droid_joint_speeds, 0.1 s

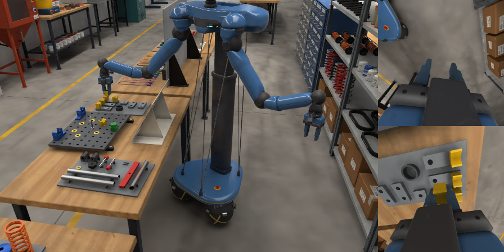R joints 49 35 72 0 -108 -85, 441 -636 122, 0 0 -100, 58 -82 0, 28. L joints 95 32 83 0 -114 85, 37 745 147, 0 1 -100, 0 100 1, 47. Torso joints 694. Base. Camera 1526 1353 1028, -61 -63 -48, -72 70 -2

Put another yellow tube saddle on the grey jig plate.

[-0.01, 0.05, -0.03, 0.00, -0.02, 0.01, 0.82, 0.00, 0.01, -0.02, 0.00, 0.01, 0.00, 0.50, 0.000, 0.000, 0.000, 0.00]
